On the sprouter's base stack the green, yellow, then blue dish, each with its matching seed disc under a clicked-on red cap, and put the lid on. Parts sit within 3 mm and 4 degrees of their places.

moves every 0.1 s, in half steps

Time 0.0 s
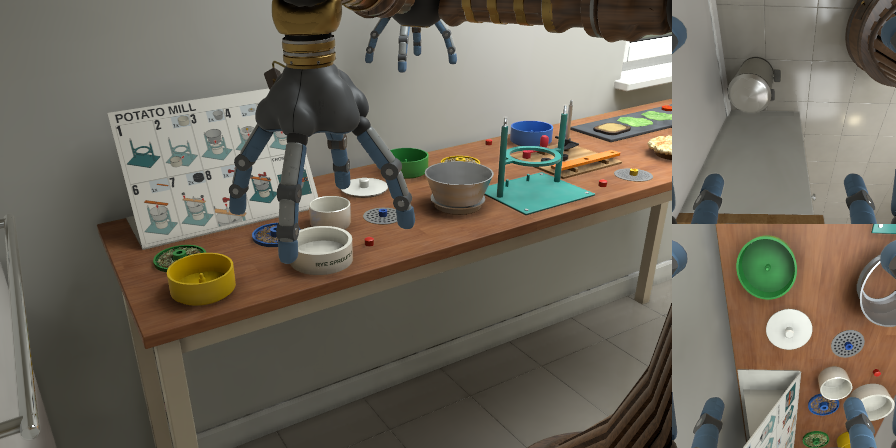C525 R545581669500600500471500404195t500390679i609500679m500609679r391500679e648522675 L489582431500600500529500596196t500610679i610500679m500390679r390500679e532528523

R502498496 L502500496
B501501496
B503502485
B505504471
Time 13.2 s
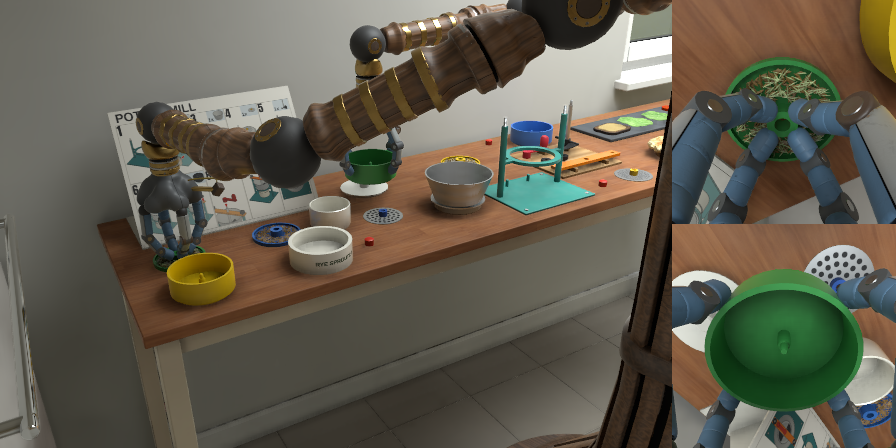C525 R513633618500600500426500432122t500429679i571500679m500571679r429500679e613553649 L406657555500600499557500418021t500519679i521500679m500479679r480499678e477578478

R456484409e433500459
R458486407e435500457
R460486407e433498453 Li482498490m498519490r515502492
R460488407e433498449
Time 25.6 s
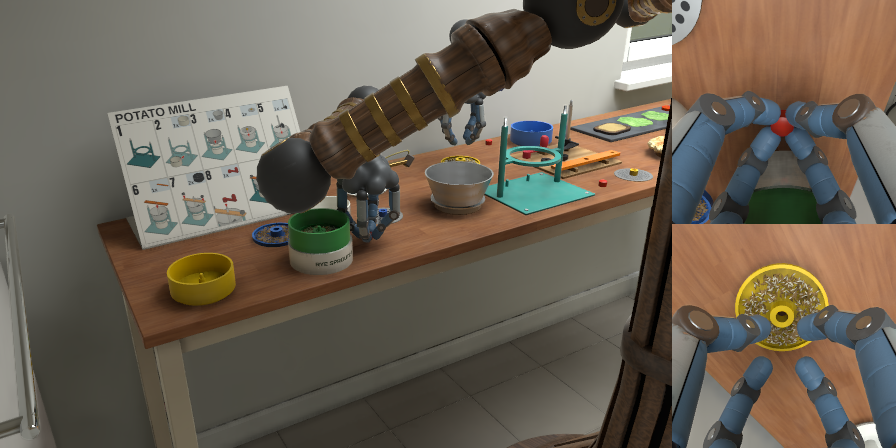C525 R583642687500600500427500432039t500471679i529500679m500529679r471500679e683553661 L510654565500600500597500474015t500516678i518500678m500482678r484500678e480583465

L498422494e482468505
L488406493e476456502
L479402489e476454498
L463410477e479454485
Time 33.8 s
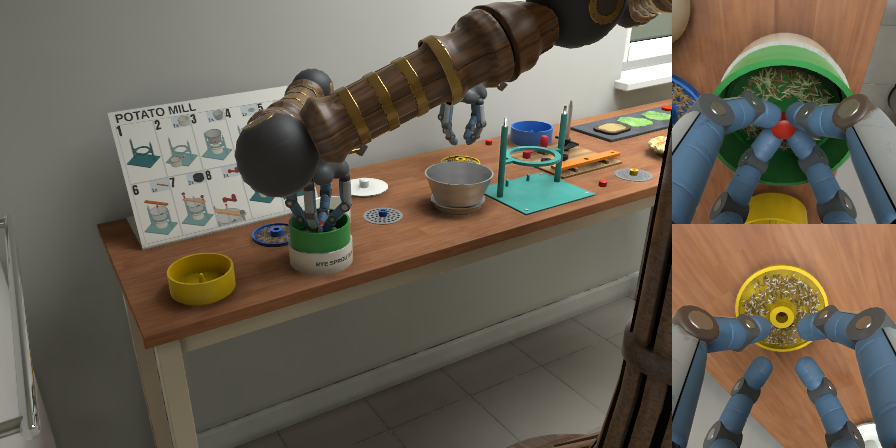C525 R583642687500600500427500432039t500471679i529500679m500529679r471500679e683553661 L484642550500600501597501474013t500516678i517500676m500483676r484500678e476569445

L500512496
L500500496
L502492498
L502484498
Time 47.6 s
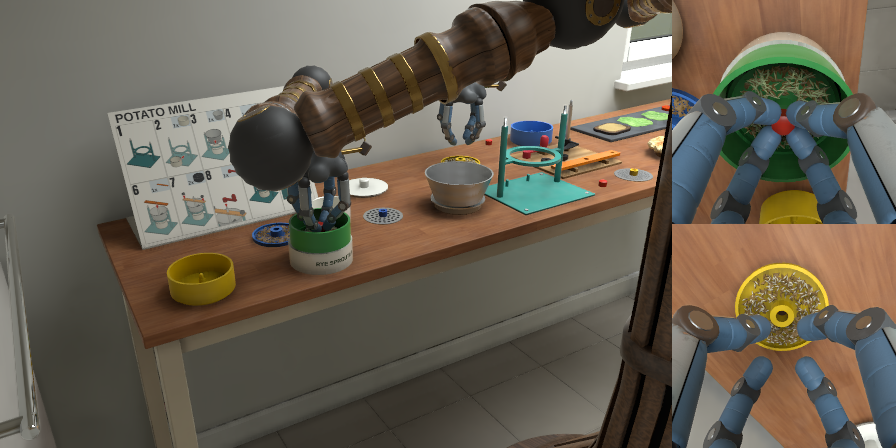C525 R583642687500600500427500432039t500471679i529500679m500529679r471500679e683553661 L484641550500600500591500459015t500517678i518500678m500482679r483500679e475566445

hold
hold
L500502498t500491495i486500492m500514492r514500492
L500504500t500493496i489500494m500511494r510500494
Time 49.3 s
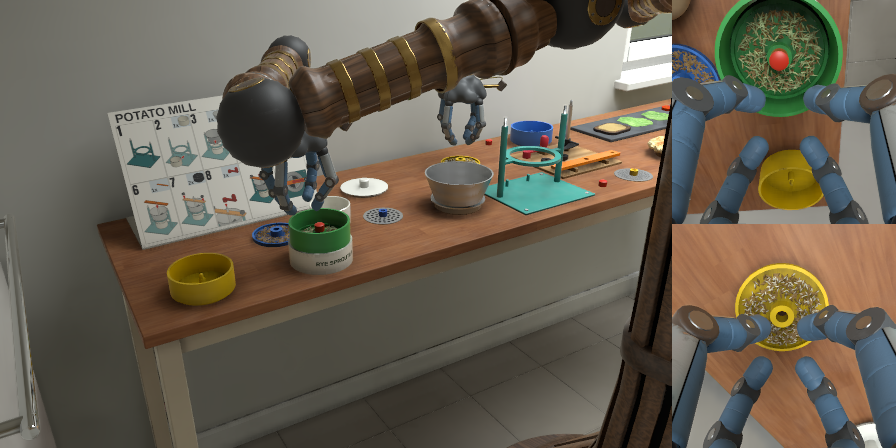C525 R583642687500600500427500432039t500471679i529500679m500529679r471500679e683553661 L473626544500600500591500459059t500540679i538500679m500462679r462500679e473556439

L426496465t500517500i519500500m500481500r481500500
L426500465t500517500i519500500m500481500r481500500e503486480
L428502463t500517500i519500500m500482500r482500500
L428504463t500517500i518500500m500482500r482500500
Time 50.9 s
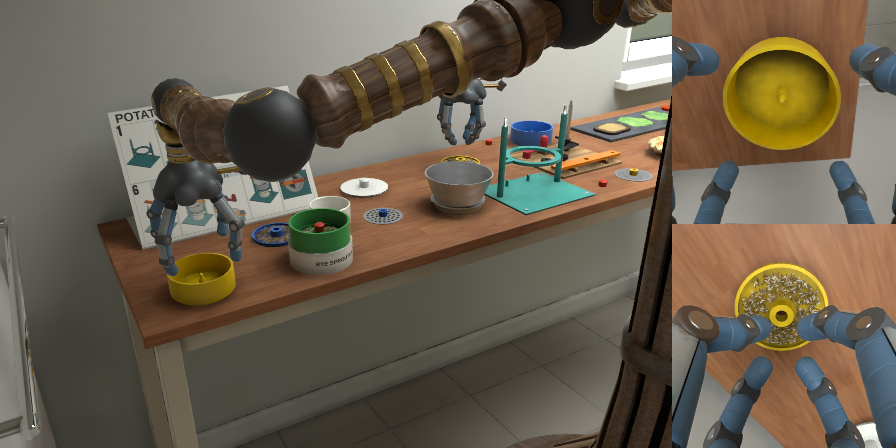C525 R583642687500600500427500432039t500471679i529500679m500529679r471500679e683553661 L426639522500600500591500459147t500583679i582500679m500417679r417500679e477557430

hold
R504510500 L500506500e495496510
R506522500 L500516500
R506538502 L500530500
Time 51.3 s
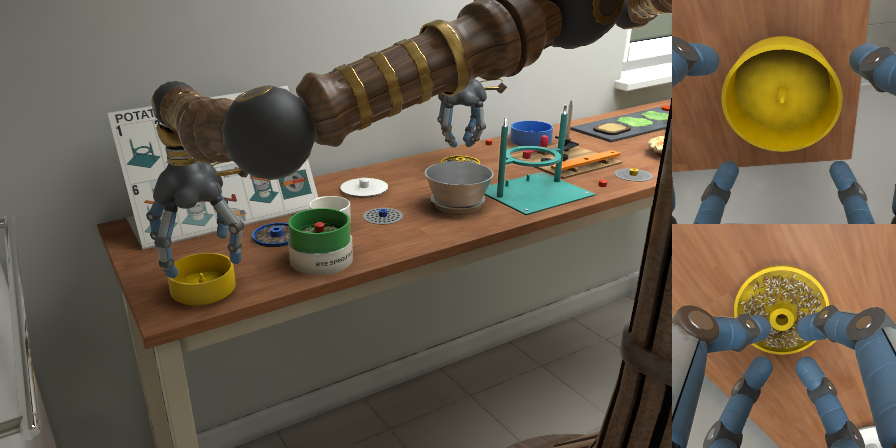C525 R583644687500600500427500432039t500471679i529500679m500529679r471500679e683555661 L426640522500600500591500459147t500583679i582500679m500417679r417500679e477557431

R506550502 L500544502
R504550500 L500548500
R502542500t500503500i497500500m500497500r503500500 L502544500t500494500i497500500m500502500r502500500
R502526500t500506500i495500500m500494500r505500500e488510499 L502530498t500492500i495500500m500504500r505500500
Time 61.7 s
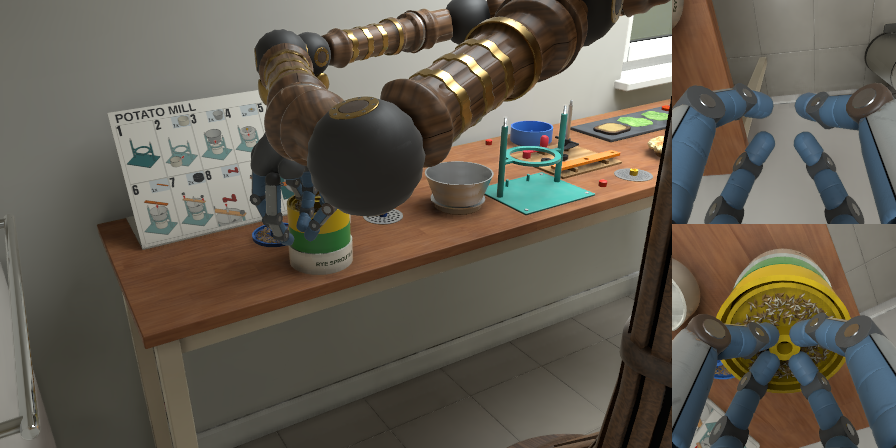C525 R484626550500600500427500432021t500480678i521500679m500521679r481500678e570551609 L476616490500600500591500459034t500527679i527500679m500474678r473500678e504551389

R502520498
R502520498e495506490
R504520500e497506492
R504516500e497506492
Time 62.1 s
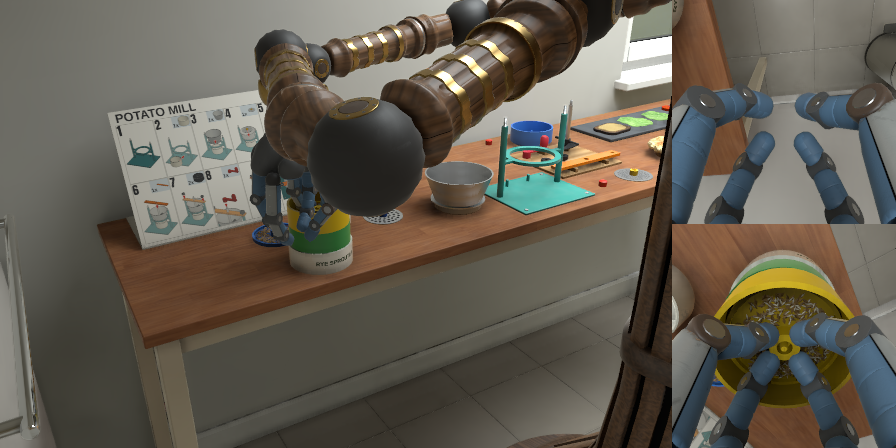C525 R483631550500600500427500432021t500480678i521500679m500520679r481500678e571553608 L476616490500600500591500459034t500527679i527500679m500474678r473500678e504551389

R504510500
R504502500
R504500500
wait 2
Rt501507497i490499495m501491496r508500496
R504498500t500501500i499500500m500499500r501500500
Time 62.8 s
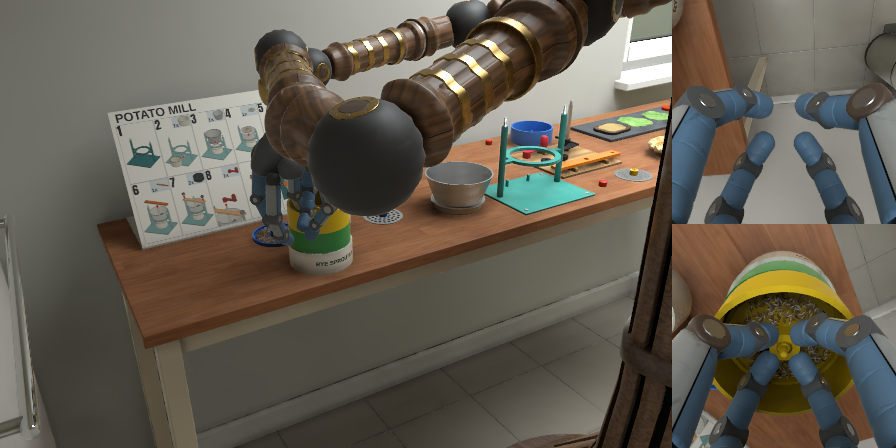C525 R484633550500600500427500432022t500479679i521500679m499521679r480500679e571553608 L476616490500600500591500459034t500527679i527500679m500474678r473500678e504551389

Rt500499500i501500500m500501500r499500500
R502496500t500499500i501500500m500502500r499500500
R502486500t500498499i502500499m500502499r498500499
R504470500t500498499i502500499m500502499r497500499 L504496502
R506446502t500496500i504500500m500505500r495500500 L509494513
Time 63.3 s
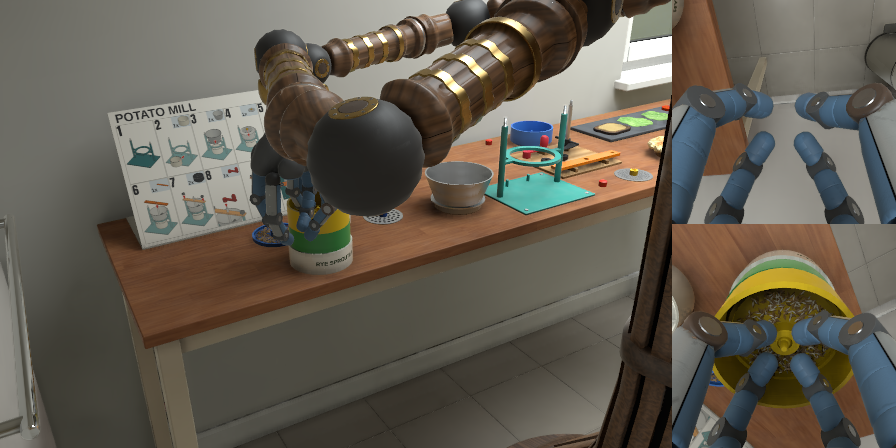C525 R483630550500600500427500432027t500477678i524500679m499523679r478500678e571552608 L476616490500600500591500459034t500527679i527500679m500474678r473500678e504551389

R509430511t500497500i502500500m501503500r496500500 L516490527e474494524
R525438538t500493500i507500500m501507500r492500500 L530484552
R542456565t500488500i511500500m500511500r488500500e530480554 L543480573
R555472582t500484500i516500500m500516500r484500500e547486569 L554476586
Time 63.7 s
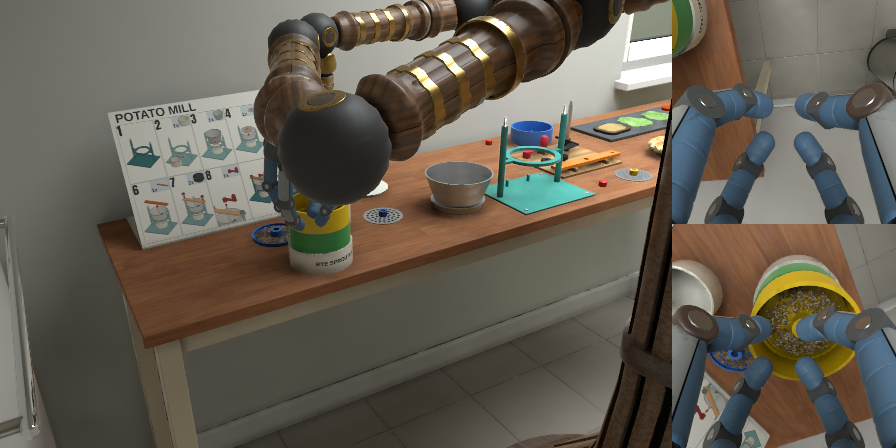C525 R488617557499600500426500432042t500469679i530500678m500530679r469500678e575546617 L482613500500600500591500459034t500527679i527500679m500474678r473500678e495550398

R562478586t500483500i518500500m500518500r482500500e557494572 L560474588
R566482587t500483500i519500500m500519500r482500500e559496568 L564474585
R568486583t500483500i519500500m500519500r481500500e564500565 L567474581
R569488581t500483500i519500500m500519500r481500500e568502561 L571474577e441470600
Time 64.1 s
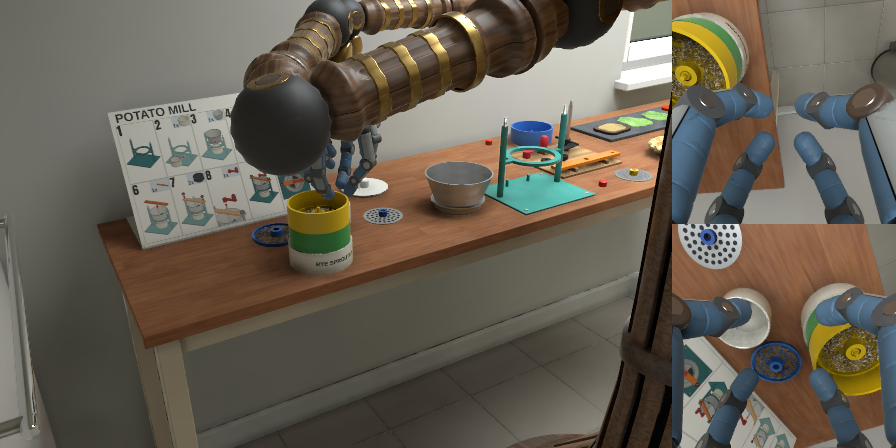C525 R502613577499600500427499432086t500447679i552500679m500553679r448500678e590545635 L495608520500600500591500460034t500527679i527500679m500474678r473500678e481549418

R571490581t500483500i518500500m500518500r481500500e570500559 L573474577e443444606
R573490581t500483500i518500500m500518500r482500500e574498555 L575474575e452460615
R575492581t500482500i518500500m500518500r482500500e577500551 L579474574e462484616
R575494579t500487500i514500500m500514500r486500500e581500548 L581474572
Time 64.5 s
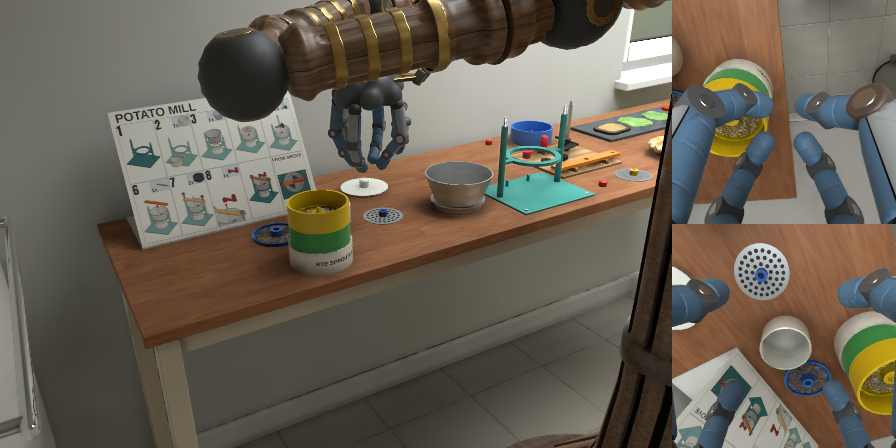C525 R517611595499600500427499432131t500424679i575500679m500575679r425500679e608545648 L512602537500600500591500460034t500527679i527500679m500474678r473500678e469540443

R575494577e579500542 L581474570
R577492575e584500538 L582474566
R579492574e586500534 L584476566
R579494574e588498530 L586476564
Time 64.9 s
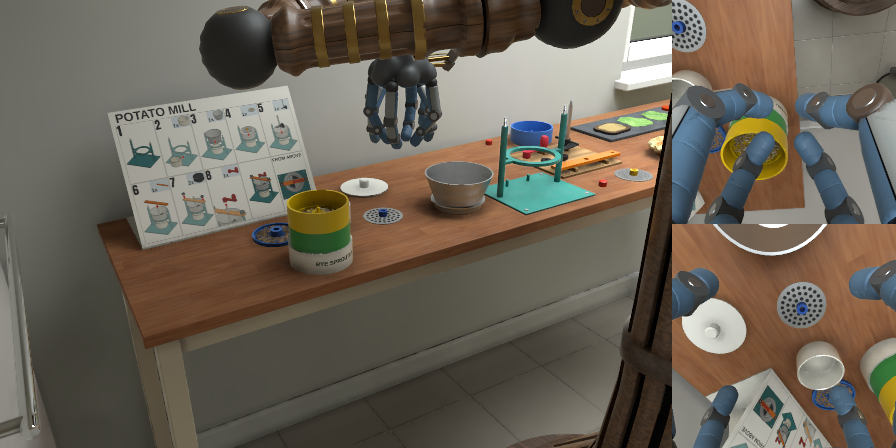C525 R534610613499600500427499432146t500417679i583500679m500583679r417500678e629545658 L529596553500600500591500460034t500527679i527500679m500474678r473500678e465537473

R579496574e590498526 L588476562
R579494574e589500520 L590476560
R579494572e591498516 L590478558
R579496570e591496512 L588480558
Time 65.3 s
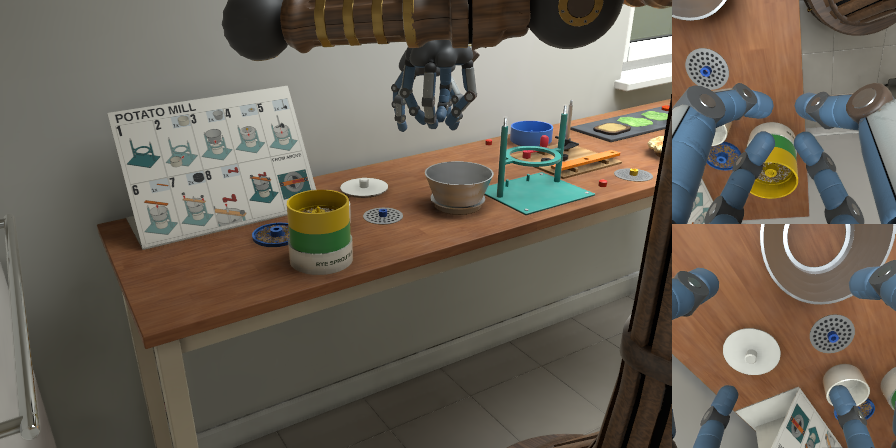C525 R552609630499600500427499432146t500417679i583500679m500583679r417500678e651544663 L549591567500600500591500460034t500527679i527500679m500474678r473500678e469533502

R581496570e594494508 L590480556
R581496570 L592480554
R579496570 L591482552
R580496568 L591484550
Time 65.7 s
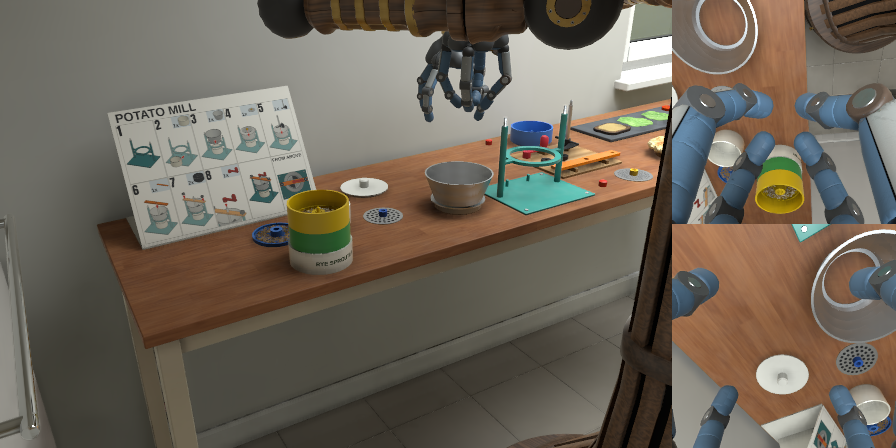C525 R570609646499600499427499432146t500417679i583500679m500583679r417500678e673544664 L569587580499600499591500460034t500527679i527500679m500474678r473500678e481530529

R580496566e581490492 L593484550e566484595
R580498566e581490488 L593486548e570482587
R580498566e579496483 L593488548e573488579
R580498566e575498481 L593490546
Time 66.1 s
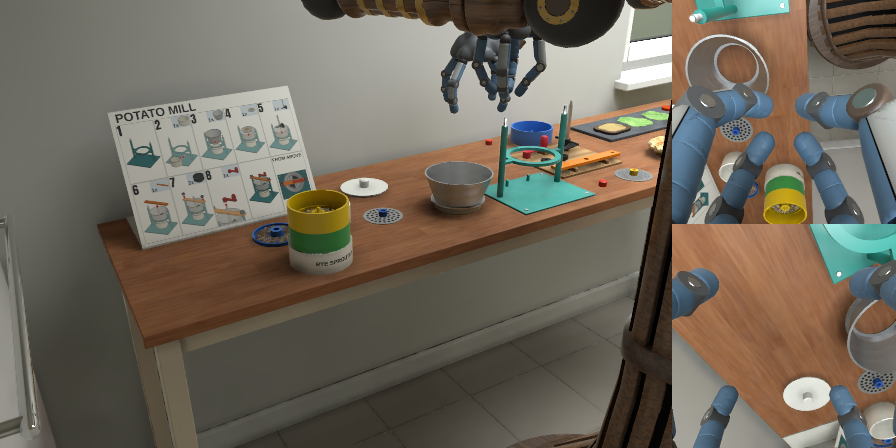C525 R588609662499600499427499432146t500417679i583500679m500583679r417500678e693543661 L591584592500600499591500459034t500527679i527500679m500474678r473500678e497525550

R580498566e567496481 L591492546
R580498566e562494480 L591496546
R580500566e560496478 L593498546
R580502566e558500476 L593502546
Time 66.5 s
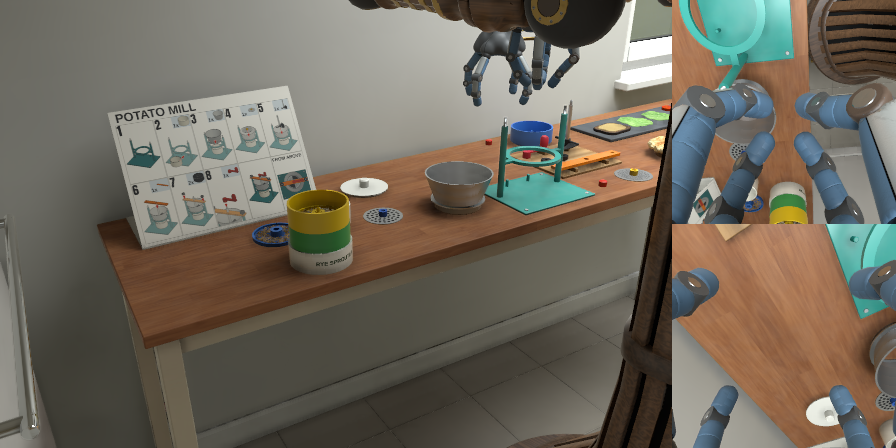C525 R606609678500600499427499432146t500417679i583500679m500583679r417500678e708542656 L612584604500600499591500460034t500527679i527500679m500474678r473500678e516524565

R582504566e550496477 L593506546
R580506566e544496479 L593512546
R578508565e540502479 L591518546
R572514563e529510482 L589528546
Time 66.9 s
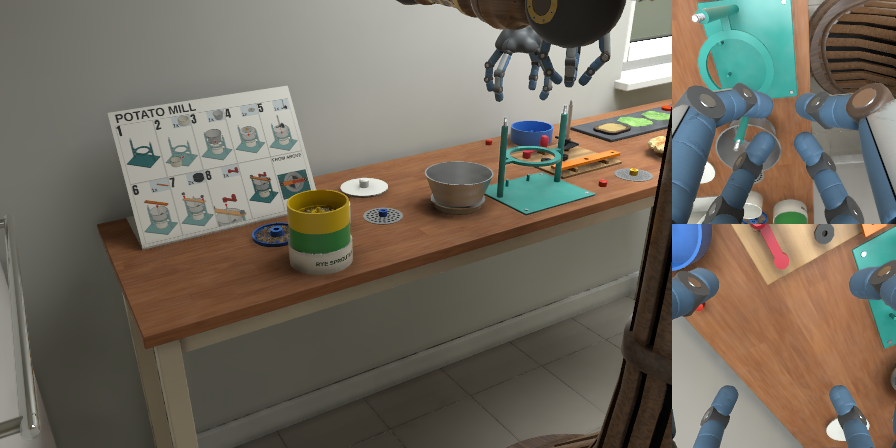C525 R624611693499600499427499432146t500417679i583500679m500583679r417500678e720541650 L633586615499600499591500460034t500527679i527500679m500474678r473500678e537524576

R562518554e523506486 L587536544
R542522535 L581546544
R521518517 L575554541
R504510504 L568568537e583532514
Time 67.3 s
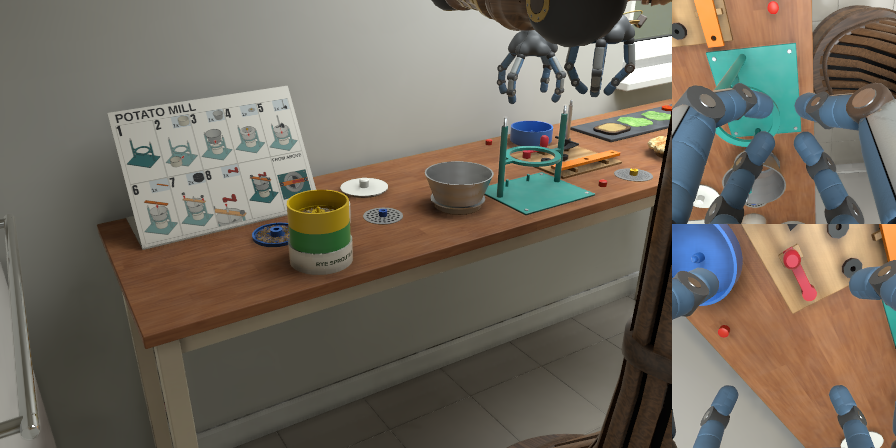C525 R635616703500600499427499432146t500417679i583500679m500583679r417500678e723543648 L652597626499600499591500460034t500527679i527500679m500474678r473500678e558530582

L558578534e576552507
R498496496502500500500 L548588529e568564503
L539596523e556558498
R500498496 L527602516e546554495
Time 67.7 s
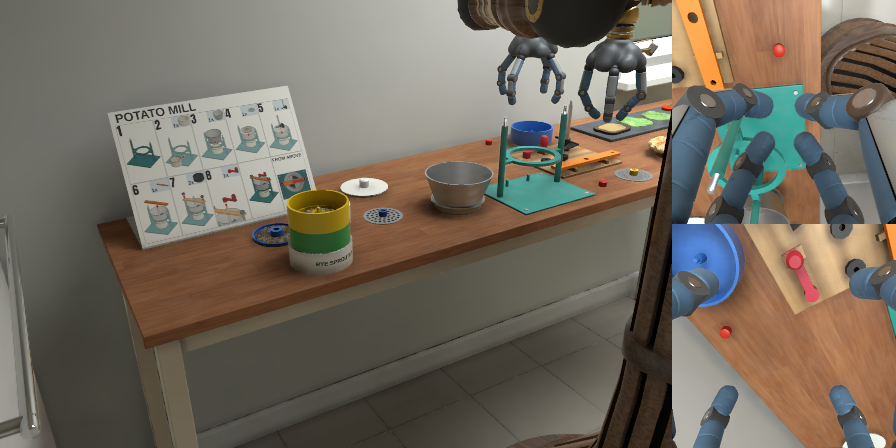C525 R635616703500600500427500432146t500417679i583500679m500583679r417500678e723543648 L664616633499600499591500460034t500527679i527500679m500474678r473500678e573541582

L517604513e539554493
L510602507e529554490
L504592502e523550490
L498566500
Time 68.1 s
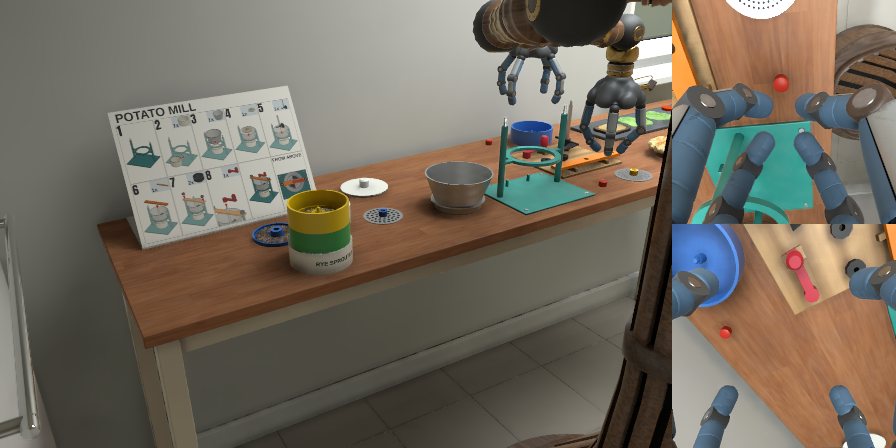C525 R635616703500600500427500432146t500417679i583500679m500583679r417500678e723543648 L668638635500600499591500460034t500527679i527500679m500474678r473500678e580552581

L498540498
L498518498
hold
hold
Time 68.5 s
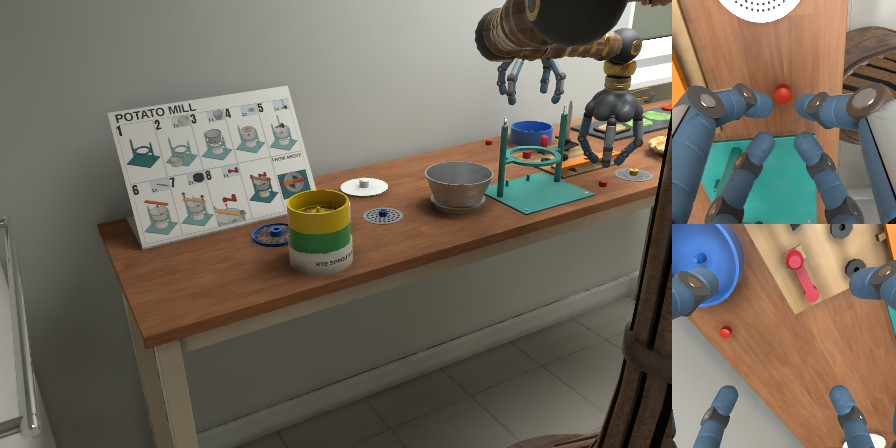C525 R635616703500600500427500432146t500417679i583500679m500583679r417500678e723543648 L668644636500600500591500459034t500527679i527500679m500474678r473500678e581555580

hold
hold
hold
R498496496 L498500494
R496496494 L496500494
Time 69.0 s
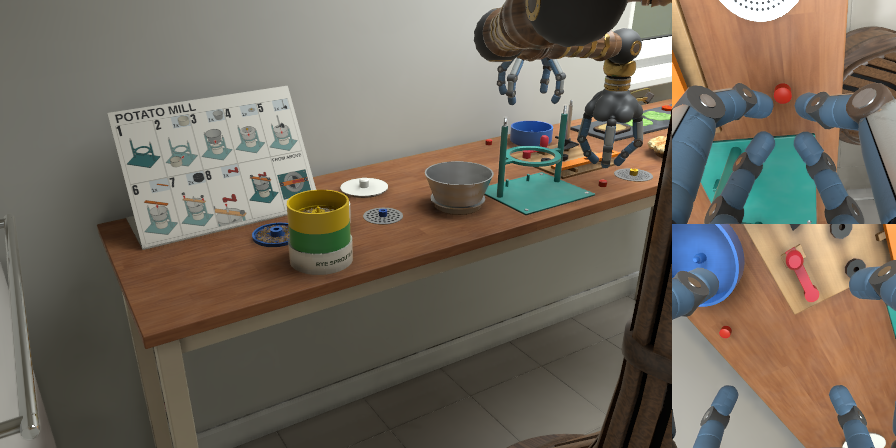C525 R634616703500600500427500432146t500417679i583500679m500583679r417500678e723543648 L668644635500600500591500459034t500527679i527500679m500474678r473500678e580555580

hold
hold
hold
L502506496
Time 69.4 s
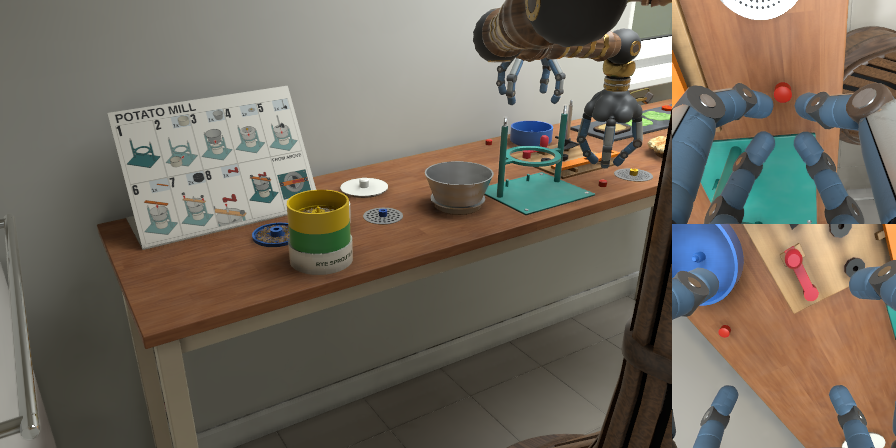C525 R634616703500600500427500432146t500417679i583500679m500583679r417500678e723543648 L667644635500600500591500459034t500527679i527500679m500474678r473500678e580555580

L502520498
L502536498
L502548498e524522494
L500546498e524516496
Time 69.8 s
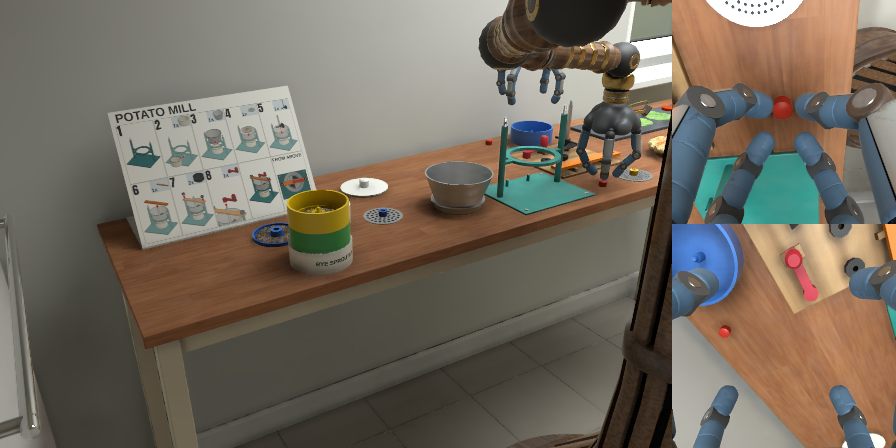C525 R634616703500600500427500432146t500417679i583500679m500583679r417500678e723543648 L668653636500600500591500459034t500527679i527500679m500474678r473500678e583559579

L498536498t500497500i497500500m500502501r502500501e518516495
L498524496t500495500i495500500m500504501r504500501e514518495
L500514496t500495500i494500500m500505500
L500504498t500495500i494500500m500506500r506500500
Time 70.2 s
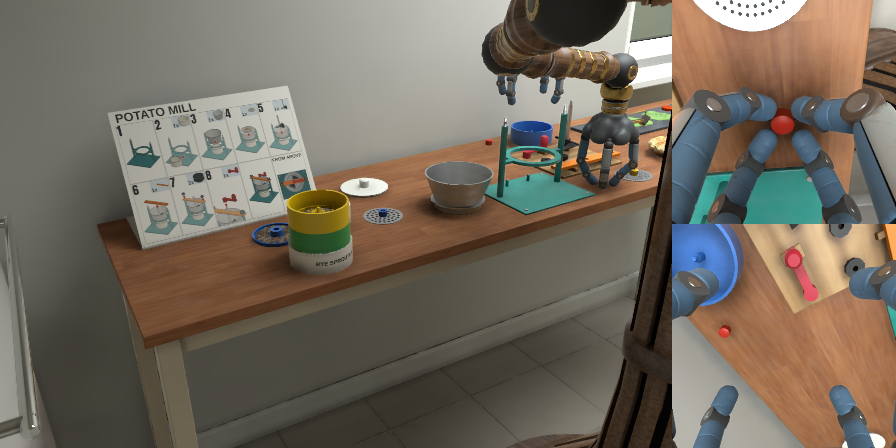C525 R634616703500600500427500432146t500417679i583500679m500583679r417500678e723543648 L668658636500600500591500459026t500522679i522500679m500477679r476500679e584562578

Lt500495500i494500500m500506500r506500500
Lt500495500i494500500m500506500r506500500
Lt500495500i494500499m500506499r506500499
Lt500499500i498500499m500502499r502500499
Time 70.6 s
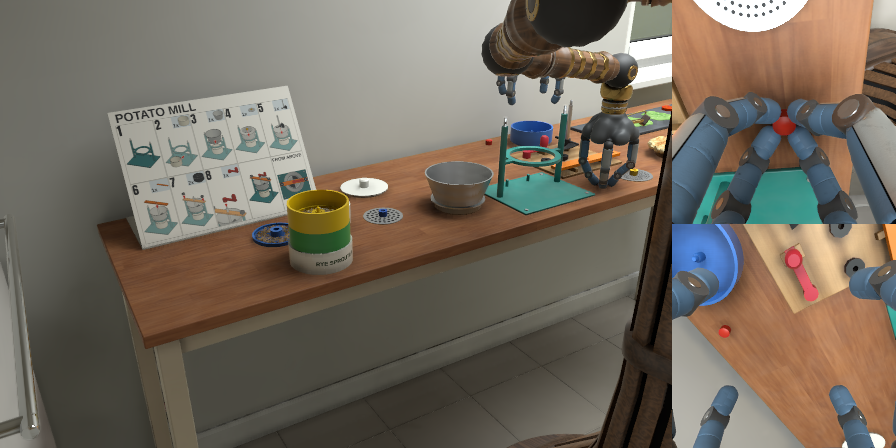C525 R634616703500600500427500432146t500417679i583500679m500583679r417500678e723543648 L668658636500600500591500459017t500518680i518500680m500481680r481500680e584562578

Lt500495497i491500495m500509495r508500495
Lt500490494i485500491m500515491r515500491
Lt500487492i481500489m501519489r519500489
R500498500 L500496496
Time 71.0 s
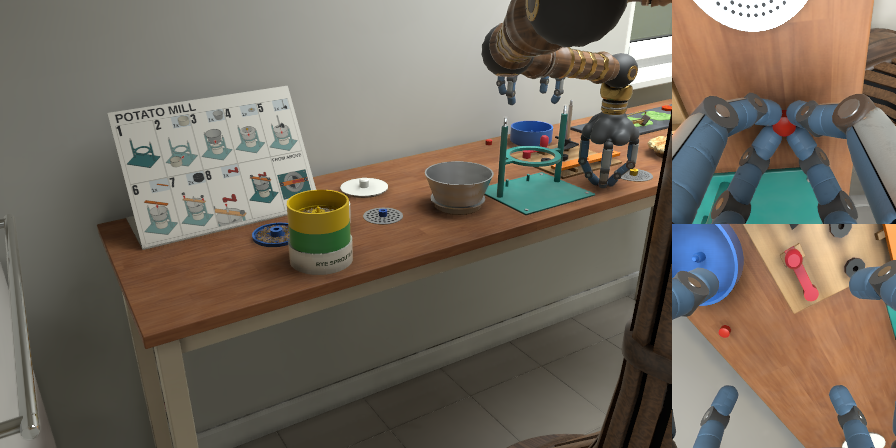C525 R634616703500600500427500432146t500417679i583500679m500583679r417500678e723543648 L668658636500600500591500459015t500517678i517500679m500483679r482500679e584562578

R501500508500496500500 L500484496
R503506520500492500500 L496470494
R501514542500486500500 L484454475
R498520564502482500500 L469442452e441474510
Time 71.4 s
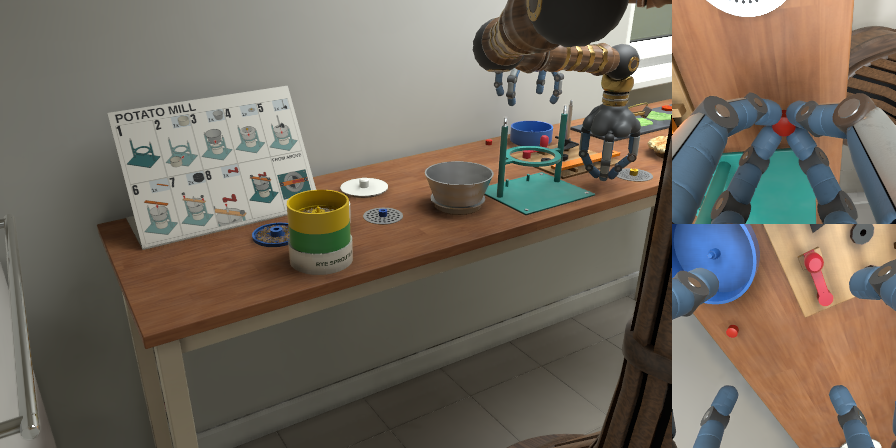C525 R635619711500600499433499426146t500417679i583500679m500583679r417500678e720544650 L666651632500600501591500459015t500517678i517500679m500483679r483500678e579560578

R501526578502478500500 L452442437
R508532583502474500500 L439452426
R527540576502474500500e463512515 L431460425e410490492
R546546561504474500500e479514507 L427466425e411490488
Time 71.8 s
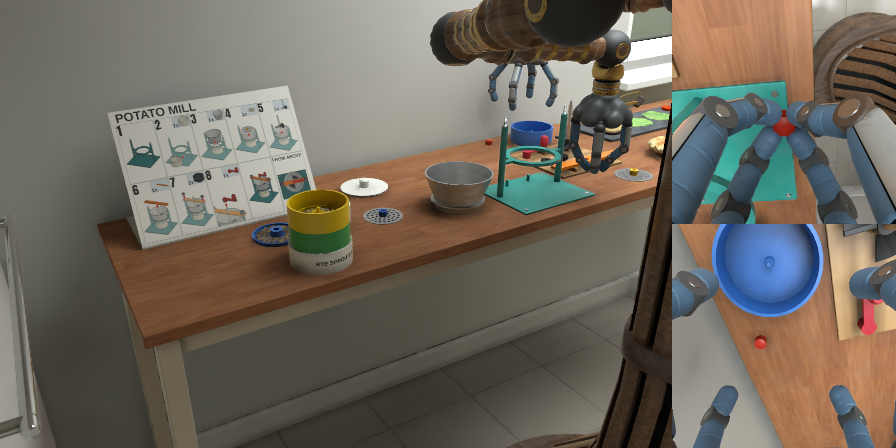C525 R638627729500600498448498414146t500417679i583500679m500583679r417500678e711546654 L652641617501600501591500459015t500517678i517500679m500483679r483500678e558556578

R558548538504476500500e498522496 L423468429e413490484
R557548518504478500500e507526490 L421472430e413492480
R538538507504484500500 L416474434e416490474
R516526499502492500500 L412476438e414492468
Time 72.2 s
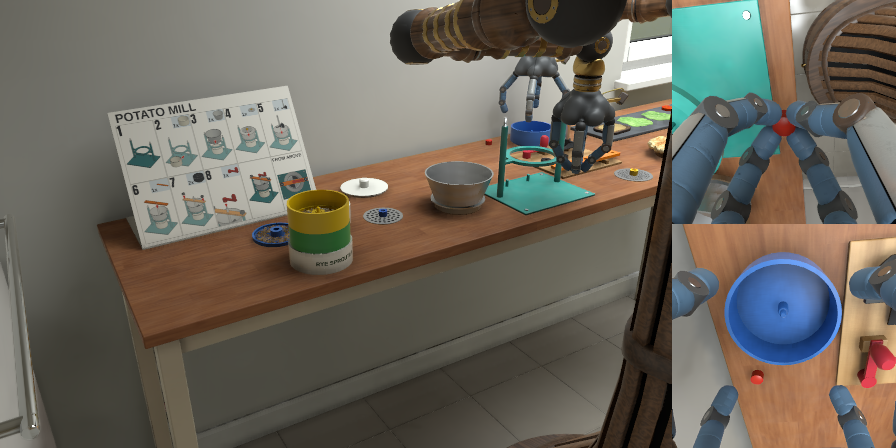C525 R648637733499600499462499408146t500417679i583500679m500583679r417500678e713550652 L634634602500600501591500459015t500517678i517500679m500483679r483500678e537553573

R502512496 L408476442e410490462
L406478445m500519490r517500491e415488458
L405478447e417484454
L405478449e417484448
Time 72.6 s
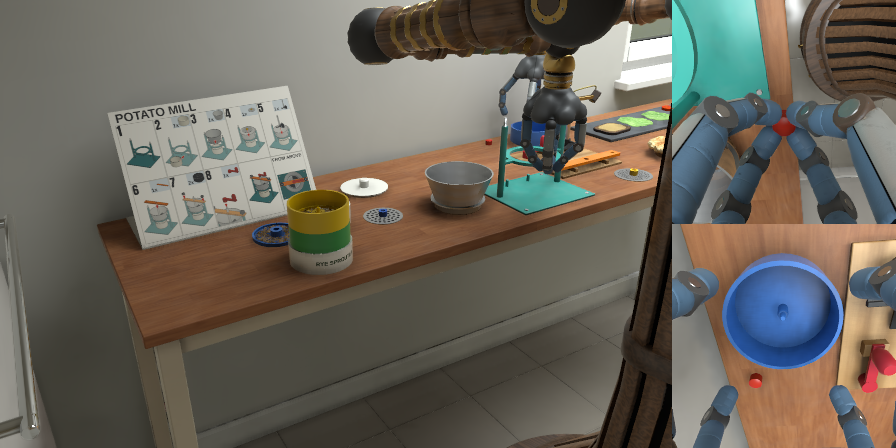C525 R648639733500600500462499408146t500417679i583500679m500583679r417500678e713551652 L613630591501600501591500459015t500517678i517500679m500483679r482500679e516550562

L405480453e414484440
L403482455e418484434
L401482457e419480428
L401482459e425478425
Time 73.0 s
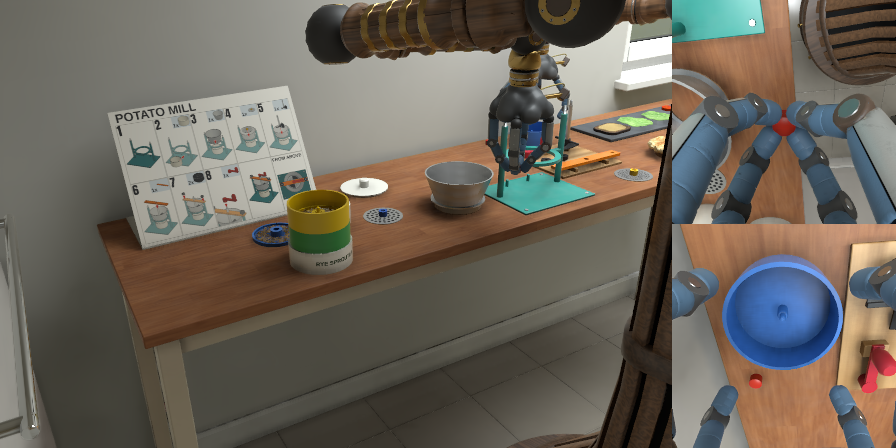C525 R648639733499600500462500408146t500417679i583500679m500583679r417500678e713551652 L592625581501600501591500459015t500517678i517500679m500483679r482500679e496546547

L400482463e429480419
L398482465e430476411
L398484465498500502500e434472407
L398484465e442476404
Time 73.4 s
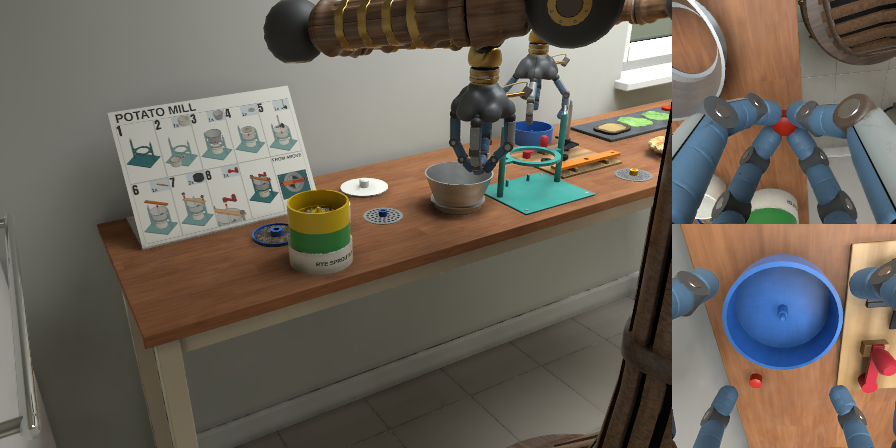C525 R648638733499600500462500408146t500417679i583500679m500583679r417500678e713551652 L569622574500600500591500459015t500517678i517500679m500483679r482500679e480541526

L398484469e449472402
L400486469e455470401
L398486471
L398486471
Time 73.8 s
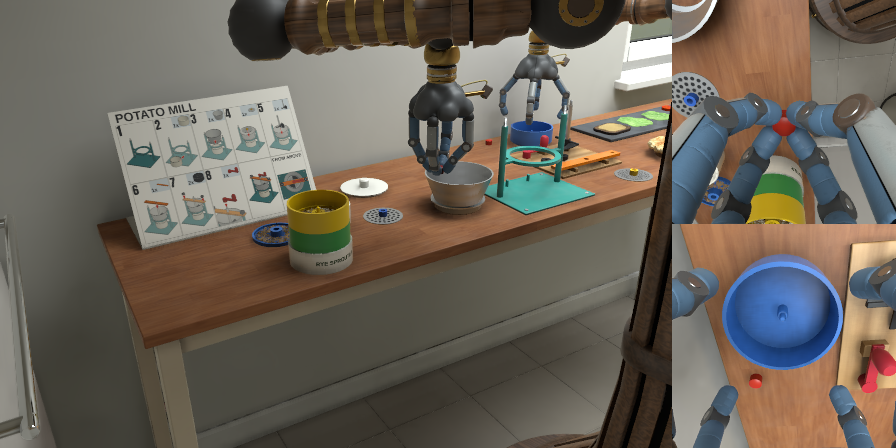C525 R648639733499600500462500408146t500417679i583500679m500583679r417500678e713551652 L546619567500600500591500459015t500517678i517500679m500483679r482500679e469535502

L398486471
L398486473e482472407
L398488473e488472411
L398490473e494478417
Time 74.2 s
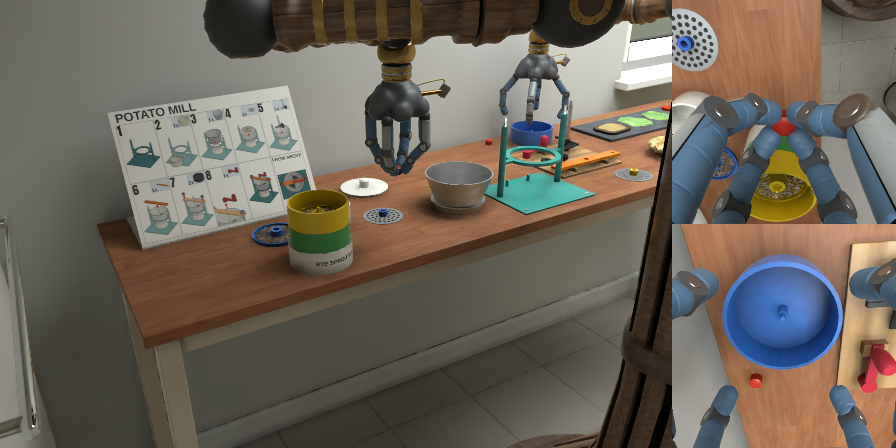C525 R648638733499600500462500408146t500417679i583500679m500583679r417500678e713551652 L523616561500600500591500459015t500517678i517500679m500483679r482500679e465530478

L398490471e497482420
L398492471e501488424
L398494471e505490434
L400498469e506492440
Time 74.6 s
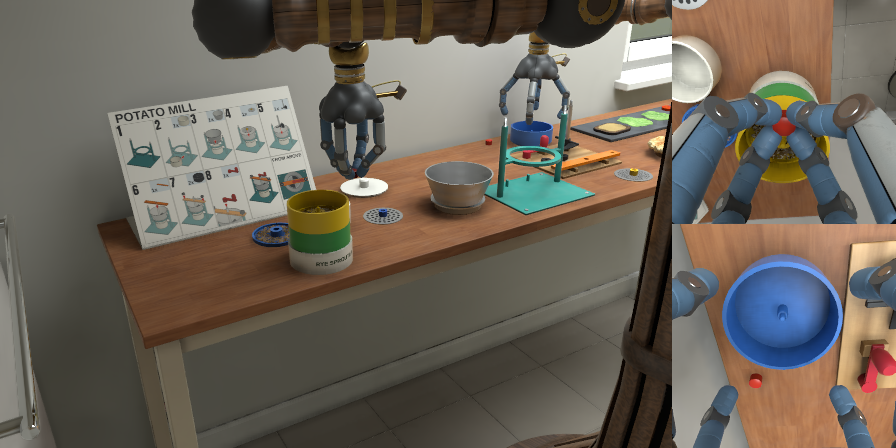C525 R648638733499600500462500408146t500417679i583500679m500583679r417500678e713551652 L500615555500600500591500459015t500517678i517500679m500483679r482500679e465527460

L406502467e506496446
L416510470m500519489r516501491e507498458
L443516478e504502474
L471518486e501512490
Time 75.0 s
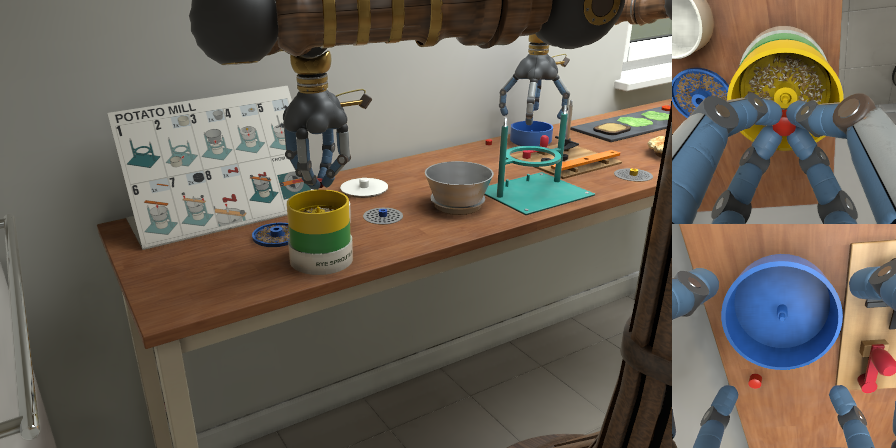C525 R648639733500600500462500408146t500417679i583500679m500583679r417500678e713551652 L484617550500600500591500459015t500517678i517500679m500483679r482500679e467526449

L490510493
R502498498
hold
hold
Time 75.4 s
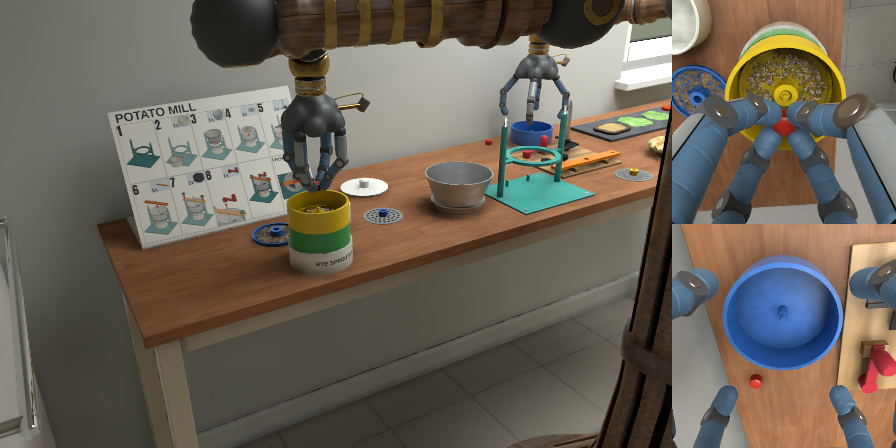C525 R648639733499600500462500408146t500417679i583500679m500583679r417500678e713551652 L484618550500600500591500459015t500517678i517500679m500483679r482500679e467527448

hold
hold
R500512498
R502528500
R502548500
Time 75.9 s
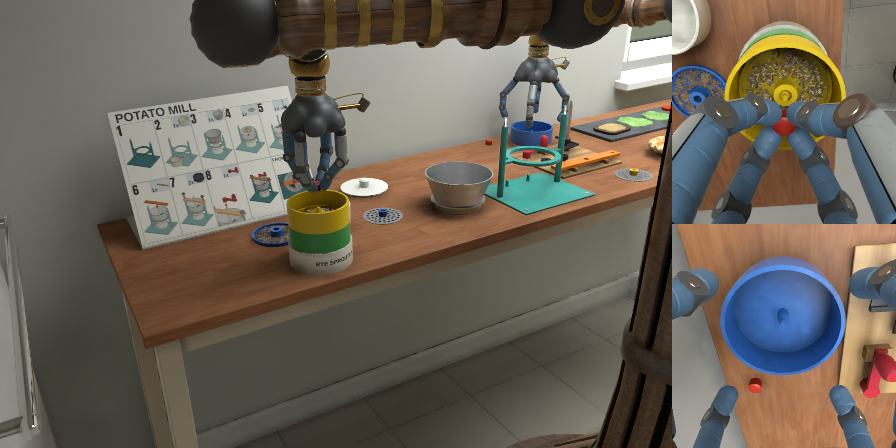C525 R648642734499600500462500408146t500417679i583500679m500583679r417500678e712553652 L484618550500600500591500459015t500517678i517500679m500483679r482500679e467527448

R502560500t500506500i497500500m500497500r504500500 L500500498
R502550498t500508500i495500500m500495500r506500500 L500510498
R502530496t500506500i495500500 L500520496
R500510496t500501500i495500500m500495500r506500500e492500503 L502532496
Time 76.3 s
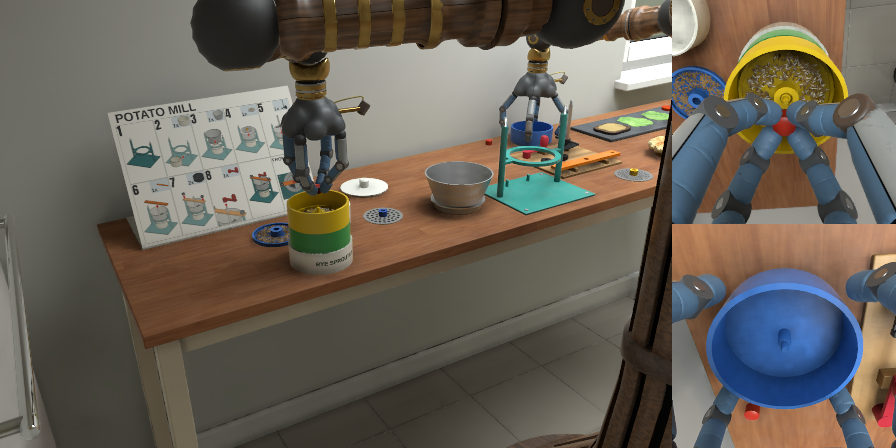C525 R649653734499600499462499408135t500424679i579500679m500579679r422500678e709559651 L484621550500600500591500459015t500517678i517500679m500483679r482500679e467529449

R500500496i495500500m500495500r506500500 L502540496
Rt500500501i495500500m500495500r506500500 L500532496
Rt500502500i495500500m500495500r506500500 L500520496
Rt500503500i495500500m500495500r505500500 L502512496
